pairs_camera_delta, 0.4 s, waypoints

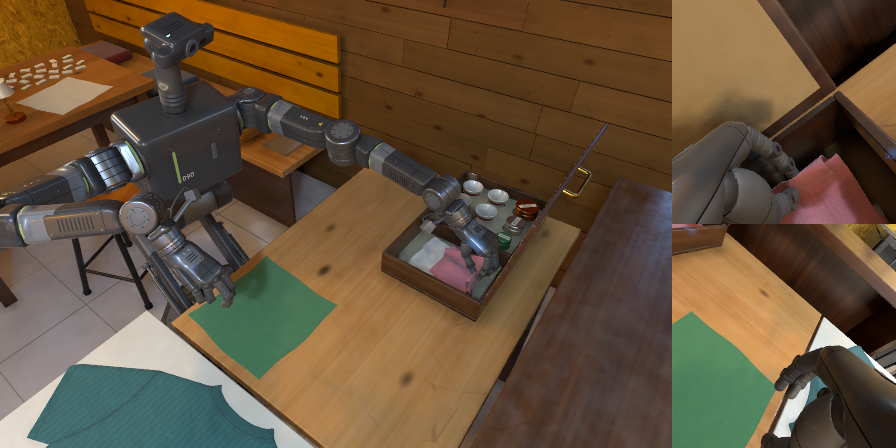R -250 144 950, 5 72 70, 85 33 -41, 44, tips 15 17 124, 24 76 126, 6 76 125, -10 40 66, -22 39 59. L 351 119 1131, 15 80 58, -77 -27 57, 3, tips 16 -38 123, 25 -55 125, 6 -57 124, -10 -41 60, -21 -39 55. Base. Camera 899, -2 -75 -67

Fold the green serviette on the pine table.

R: position x=+0 y=+0 z=+0 grip=-1 thumb thumb_x=+0 thumb_y=+0 thumb_z=+0 index index_x=-1 index_y=+1 index_z=+0 middle middle_x=+0 middle_y=+0 middle_z=+0 ring ring_x=+0 ring_y=+0 ring_z=+0 little little_x=+0 little_y=+0 little_z=-1 | L: position x=-2 y=-1 z=+2 grip=+25 thumb thumb_x=-1 thumb_y=+13 thumb_z=+1 index index_x=-2 index_y=-13 index_z=+0 middle middle_x=+0 middle_y=-11 middle_z=+1 ring ring_x=+0 ring_y=+1 ring_z=+6 little little_x=+0 little_y=+0 little_z=+5 | base forward=+0 left=+0 turn_left=+0.0
